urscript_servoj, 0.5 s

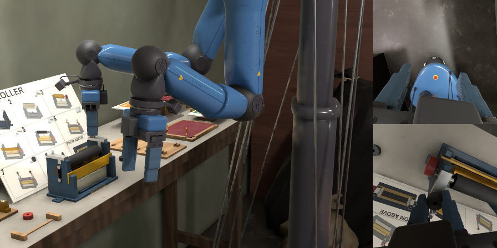R joints -26 20 84 0 -104 -167, 509 -6 142, 1 0 -100, -22 97 0, 23. L joints 51 -8 128 1 -112 -6, 277 458 196, 10 10 -99, 70 -71 0, 72. Torso joints 828. Camera 38 1598 624, 12 -96 -27, -99 -12 0
servoj([-0.4570, 0.3501, 1.4647, -0.0031, -1.8089, -2.9095]) # right
rq_move(191) # right
servoj([0.8986, -0.1344, 2.2363, 0.0160, -1.9601, -0.1122]) # left
rq_move(59) # left
set_torso([0.828])

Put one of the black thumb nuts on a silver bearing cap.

servoj([-0.4567, 0.3483, 1.4465, -0.0022, -1.7907, -2.7787]) # right
rq_move(255) # right
servoj([0.8971, -0.1332, 2.2351, 0.0154, -1.9606, -0.1109]) # left
